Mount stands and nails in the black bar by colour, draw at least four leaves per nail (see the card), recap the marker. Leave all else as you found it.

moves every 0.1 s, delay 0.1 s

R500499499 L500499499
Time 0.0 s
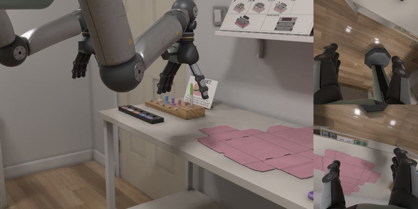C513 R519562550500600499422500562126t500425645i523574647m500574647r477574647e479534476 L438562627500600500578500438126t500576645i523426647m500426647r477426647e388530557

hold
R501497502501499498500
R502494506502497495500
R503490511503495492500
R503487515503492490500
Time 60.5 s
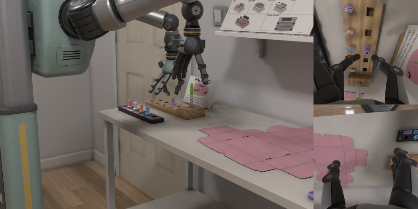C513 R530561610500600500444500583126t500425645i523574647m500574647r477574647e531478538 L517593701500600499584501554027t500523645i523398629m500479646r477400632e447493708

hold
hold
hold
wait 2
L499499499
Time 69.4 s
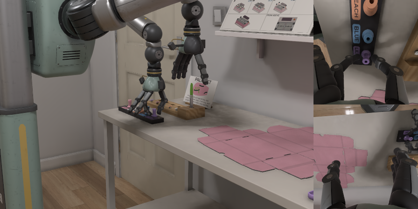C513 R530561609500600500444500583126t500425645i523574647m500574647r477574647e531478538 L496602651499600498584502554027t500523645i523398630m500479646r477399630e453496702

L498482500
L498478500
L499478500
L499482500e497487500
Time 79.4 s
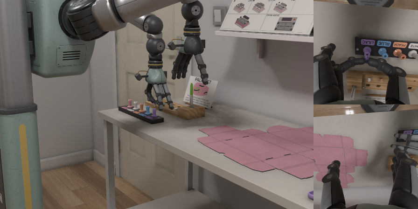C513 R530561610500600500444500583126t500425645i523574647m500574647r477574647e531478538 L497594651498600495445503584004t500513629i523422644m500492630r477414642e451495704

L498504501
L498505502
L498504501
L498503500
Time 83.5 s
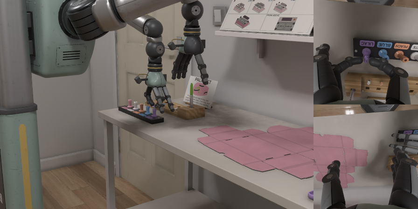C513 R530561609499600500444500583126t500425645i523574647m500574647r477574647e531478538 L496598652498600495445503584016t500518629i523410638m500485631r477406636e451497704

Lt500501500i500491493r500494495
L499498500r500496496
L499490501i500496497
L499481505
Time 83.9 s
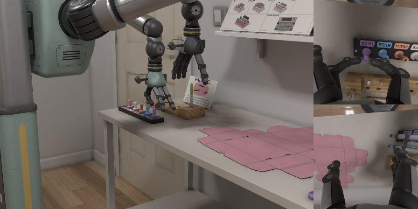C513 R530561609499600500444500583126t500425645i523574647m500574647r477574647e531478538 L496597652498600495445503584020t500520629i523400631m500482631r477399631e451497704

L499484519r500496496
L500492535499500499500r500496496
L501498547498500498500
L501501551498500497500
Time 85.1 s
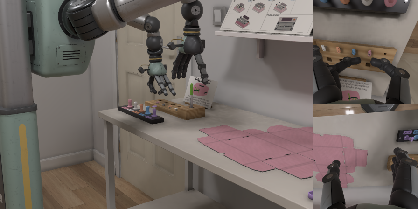C513 R530561610500600500444500583126t500425645i523574647m500574647r477574647e531478538 L500596704505599490445511583020t500520629i523398629m500482631r477402633e429494724

L499511499
Lr500494494
hold
Lr500496496
L500500500r500496496
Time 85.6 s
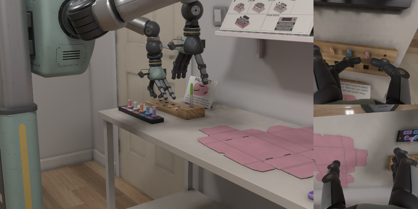C513 R530561610500600500444500583126t500425645i523574647m500574647r477574647e531478538 L500600704506599490446511583020t500520629i523398629m500482631r477401632e429498724

L500505500
L499510499500501500500r500496496
L498512499
L499510499500501500500
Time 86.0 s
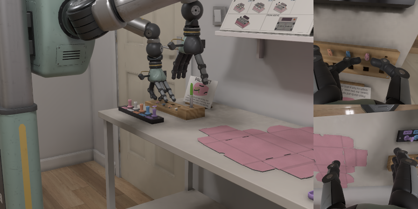C513 R530561610500600500444500583126t500425645i523574647m500574647r477574647e531478538 L500603704505599490446511583020t500520629i523398629m500482631r477402633e430499724

L499506499
Lr500496496
hold
Lt500498500m500502500
Lt500495500m500505500
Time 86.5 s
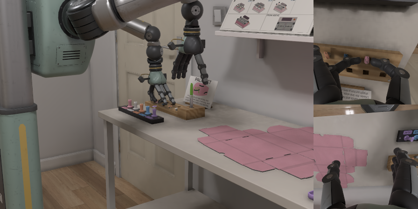C513 R530561610500600500444500583126t500425645i523574647m500574647r477574647e531478538 L500606704505599490447511584020t500520629i523398629m500482631r477402633e430501724

L499499500m500505500r500495496
Lt500496500m500505500
Lt500497500m500505500
Lt500497500m500505500
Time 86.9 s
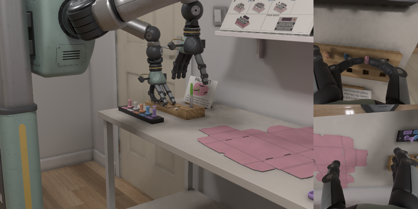C513 R530561610500600500444500583126t500425645i523574647m500574647r477574647e531478538 L500606704505599490447511584010t500515629i523398629m500487631r477399631e430501724

Lt500496500m500505500
Lt500501500m500505500
Lt500499499i500501501m500503498
Lt500498498i500506505m500504497r500502502
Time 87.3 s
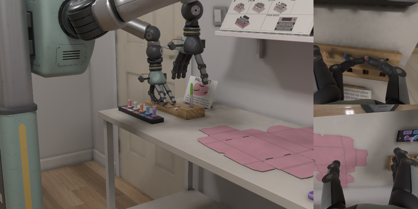C513 R530561610500600500444500583126t500425645i523574647m500574647r477574647e531478538 L500606704505599490447511584006t500514630i523398629m500491631r477398630e430501724

Lr500505504
Lt500497498i500506505m500504498r500506505
Lt500497499i500506505r500505504
Li500507505r500505503
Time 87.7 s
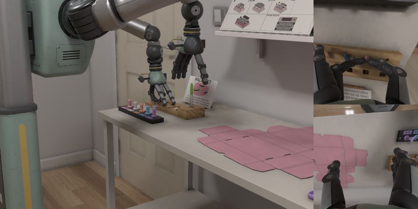C513 R530561610500600500444500583126t500425645i523574647m500574647r477574647e531478538 L500606704505599490447511584004t500513628i523403634m500492630r477403634e430501724

Li500504503
Li500501501r500504503
Li500501501r500506504
Lt500497499i500501500m500505497
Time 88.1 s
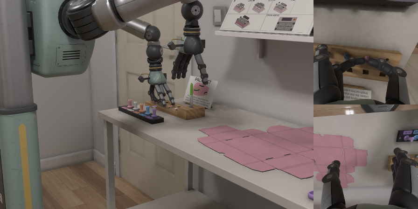C513 R530561610500600500444500583126t500425645i523574647m500574647r477574647e531478538 L500606704505599490447511584004t500513628i523408638m500492631r477408638e430501724

L499498500i500499499r500503501
L499496500r500502501
L499494499m500506497
L499491499t500496498r500502501
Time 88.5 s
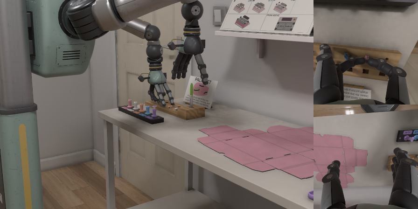C513 R530561610500600500444500583126t500425645i523574647m500574647r477574647e531478538 L500605704505599490447511584004t500513629i523411640m500492630r477413640e430500724

L499483499i500498498m500507496r500504502e501489498
L498476499t500495498i500499499m500508496r500506503
L492472497501500500500
L484474494501500501500i500498499r500505502
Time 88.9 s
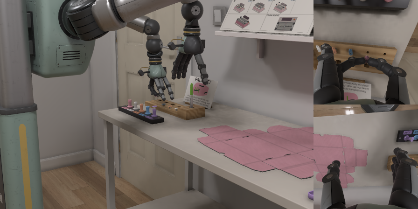C513 R530561610499600500444500583126t500425645i523574647m500574647r477574647e531478538 L499597704505599490447511584004t500513629i523413641m500492631r477418643e429496724

L471483490501500502500
L461492485502500503500
L455498483502499504500e481495508
L456500483502499504500e481496508
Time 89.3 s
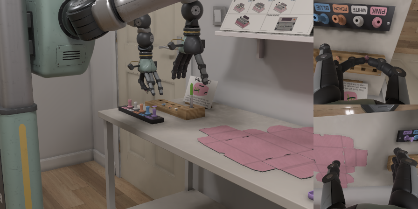C513 R530561610500600500444500583126t500425645i523574647m500574647r477574647e531478538 L486591699502600493446507584004t500513629i523411640m500492631r477422644e421491727

L460501485e483498506
L468502487501500503500e488500505
L479506492
L491511496
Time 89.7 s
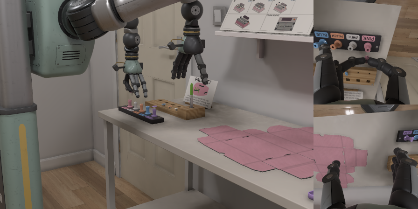C513 R530561610500600500444500583126t500425645i523574647m500574647r477574647e531478538 L470592694498600495445503584004t500513629i523411640m500492631r477422644e413490730

L497509499
hold
hold
hold
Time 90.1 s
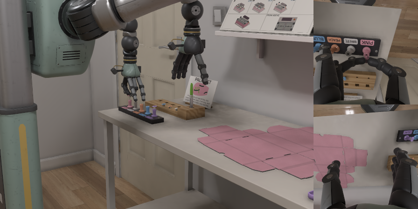C513 R530561610500600500444500583126t500425645i523574647m500574647r477574647e531478538 L469595693498600495445503584004t500513629i523411640m500492631r477422644e413492731

L500501500
L500503500501500501500
L500504499
L500504499
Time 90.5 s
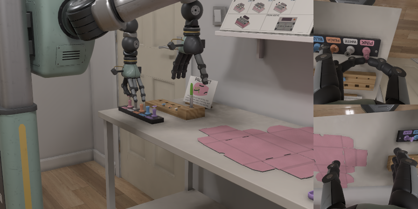C513 R530561610500600500444500583126t500425645i523574647m500574647r477574647e531478538 L469596693497600496445502584004t500513629i523411640m500492631r477422644e414493731

L499503500
hold
hold
hold
L499503499t500491494i500498499m500514491r500497499
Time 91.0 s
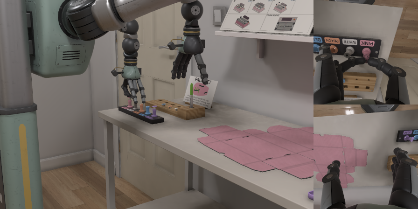C513 R530561610500600500444500583126t500425645i523574647m500574647r477574647e531478538 L469597693497600496445501584004t500513629i523411640m500492631r477422644e415493730

L499507500t500485490m500522483r500496498
L499510500t500483488m500525480r500497499
L499513500r500500501
L499513500i500501500m500527479r500502501
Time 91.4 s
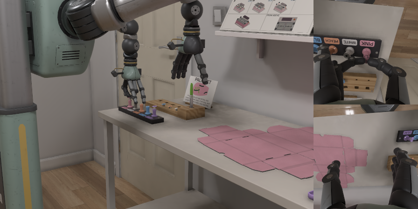C513 R530561609500600500444500583126t500425645i523574647m500574647r477574647e531478538 L469598693497600496445501584004t500513628i523410639m500491630r477419643e415494730

Lt500482489i500502501
L499507500i500503502r500503501
L499503500i500505503m500527481
L499499500
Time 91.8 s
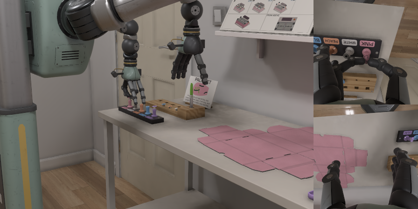C513 R530561609500600500444500583126t500425645i523574647m500574647r477574647e531479538 L469598693497600497445501584004t500513628i523411640m500491629r477421644e415494730

L499496500
Lt500482487i500502501m500527478
L499497500
Li500502501m500527476
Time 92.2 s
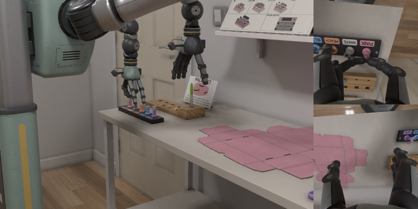C513 R530561610499600500444500583126t500425645i523574647m500574647r477574647e531478538 L469598693497600496445501584003t500512630i523416642m500492631r477422645e415494730

hold
hold
Li500502501
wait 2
Lt500490494m500516490
L499499500t500501500i500499500m500501500
Lm500499500
L499500500
L499501500t500502500m500498500
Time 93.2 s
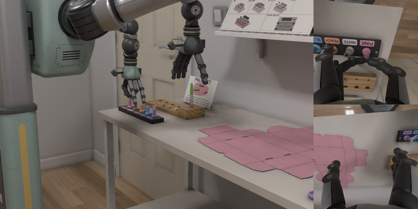C513 R530561610500600500444500583126t500425645i523574647m500574647r477574647e531478538 L469597693497600496445502584004t500513630i523417644m500491632r477422645e414494731

L499502499t500502500
L499501499t500505500i500499499m500494500r500498499
Lt500507499i500490493m500489499r500488494
Li500487492m500491499r500486492
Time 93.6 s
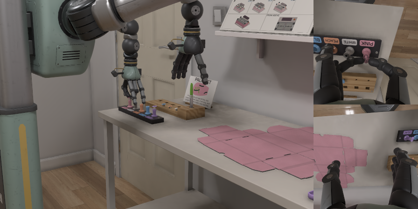C513 R530561610500600500444500583126t500425645i523574647m500574647r477574647e531478538 L469598693497600496445501584008t500515630i523418644m500489631r477422645e415494731

Lt500503500i500488492m500496500r500486492
Lt500501500i500489492r500487491
Li500492493r500490492
Li500494495
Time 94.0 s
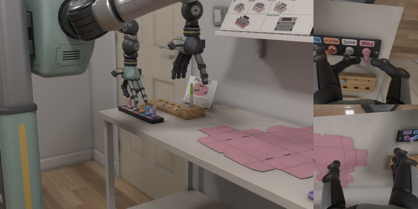C513 R530561610500600500444500583126t500425645i523574647m500574647r477574647e531478538 L469598693497600496445501584021t500520629i523402633m500482631r477402634e415494731

L499500499i500497497r500496497
Li500496496
Li500497497
hold
Li500497498
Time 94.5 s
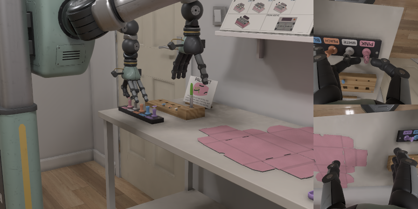C513 R530561610500600500444500583126t500425645i523574647m500574647r477574647e531478538 L469598693497600496445502584021t500520629i523400631m500482631r477399630e415494731

L500494499
L500485499
L508482500500499499500e503489497
L523487501499499498500e512491494
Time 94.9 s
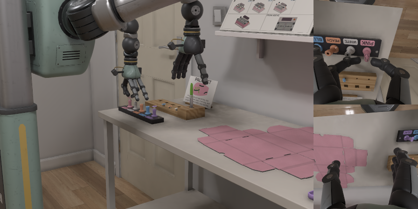C513 R530561610500600500444500583126t500425645i523574647m500574647r477574647e531478538 L469595693497600496445502584021t500520629i523398630m500482631r477397629e414493730

L536495501498500498500
L545500501498500497500
L548502501498500496500
L548502501498500496500
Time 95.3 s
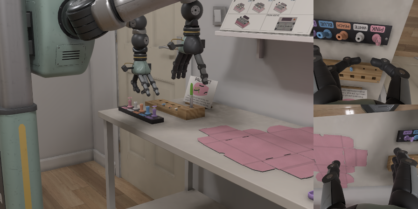C513 R530561610500600500444500583126t500425645i523574647m500574647r477574647e531478538 L484593693500600494445505583021t500520629i523397629m500482631r477397629e422491727

L544504501499500497500
L540508501499500497500
L528513501499500497500e521510487
L512517500e511508493
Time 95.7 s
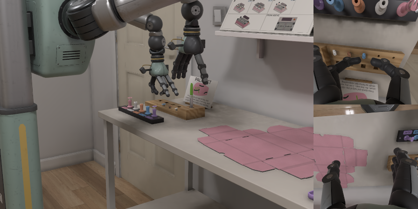C513 R530561610500600500444500583126t500425645i523574647m500574647r477574647e531478538 L504595694504600491445510583021t500520629i523397629m500482631r477397629e435495720

L502514500e505507497
Le501505500
L498500500
hold
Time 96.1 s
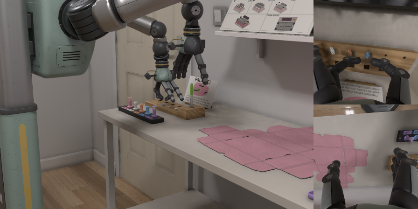C513 R530561610500600500444500583126t500425645i523574647m500574647r477574647e531478538 L507601694505599490445511583021t500520629i523397629m500482631r477397629e437498718

hold
L499505500
L498510500
L498512500
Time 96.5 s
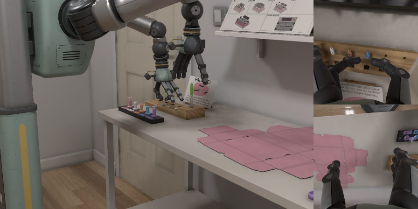C513 R530561610500600500444500583126t500425645i523574647m500574647r477574647e531478538 L507602694506599491445511583021t500520629i523397629m500482631r477397629e437498718

L499510500
L499506499
hold
hold
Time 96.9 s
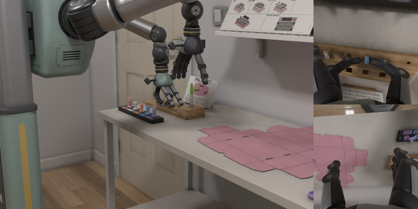C513 R530561610500600500444500583126t500425645i523574647m500574647r477574647e531478538 L507606694505599491445511583021t500520629i523397629m500482631r477397629e438501718

Lt500498500m500502500
Lt500495500m500506500
hold
Lt500496500m500506500
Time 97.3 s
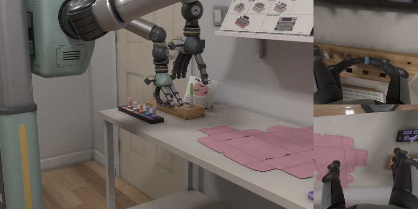C513 R530561610500600500444500583126t500425645i523574647m500574647r477574647e531478538 L507606694506599491445511583018t500519629i523397629m500484631r477397629e438501718

Lt500497500m500506500
Lt500497500m500506500
L499499500t500502500m500506500
Lt500500499m500502498
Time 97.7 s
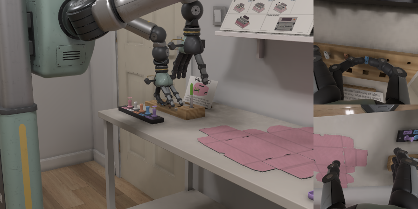C513 R530561610500600500444500583126t500425645i523574647m500574647r477574647e531478538 L507606694506599491445511583007t500515630i523397629m500491632r477397629e438501718

Lt500498498i500505504m500504497r500505504
Li500506505r500506505
Lt500496498i500506505r500506505
Li500506505r500506505
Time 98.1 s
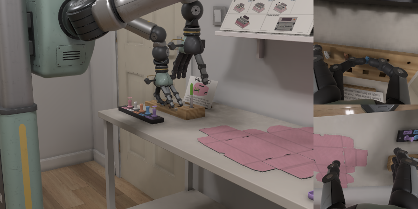C513 R530561610500600500444500583126t500425645i523574647m500574647r477574647e531478538 L507606694506599491445511583005t500515628i523402633m500493630r477402633e438501718

Lt500497499i500506505r500506505
Li500507505m500503499r500506504
Li500504503r500503502
hold
